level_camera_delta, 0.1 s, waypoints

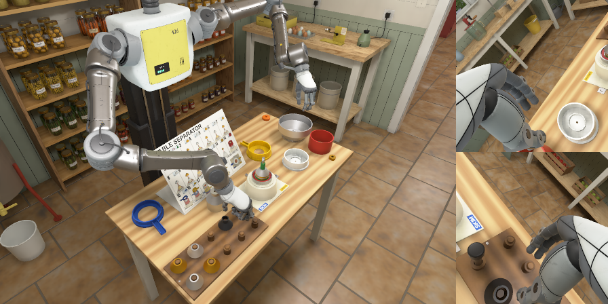R 17 849 706, -18 97 18, 92 23 -32, 57, tips 13 14 134, 26 87 136, 7 87 136, -11 44 71. L 334 689 1194, 1 100 0, -37 0 93, 42, tips 14 -21 134, 26 -80 135, 7 -80 135, -11 -44 71. Base. Camera 971, -1 63 78, 100 1 0

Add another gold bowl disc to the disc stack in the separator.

R453520411500499500499t500500500i500500500m500500500r500500499 L500500500500500500501t500500500i500500500m500500500r500500499 B500500500
